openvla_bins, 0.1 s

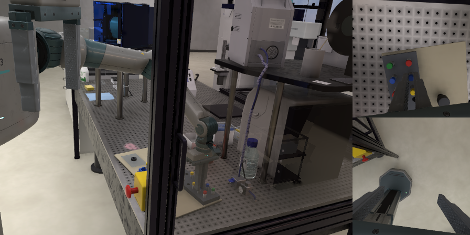R -207 -44 521, -7 94 34, -14 33 -93, 128. L 95 279 1243, -7 94 34, -82 14 -55, 12. Base. Camera 1597, 7 -94 -34

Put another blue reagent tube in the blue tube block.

128 128 128 128 128 128 255 130 109 121 128 128 128 0 128 128 128
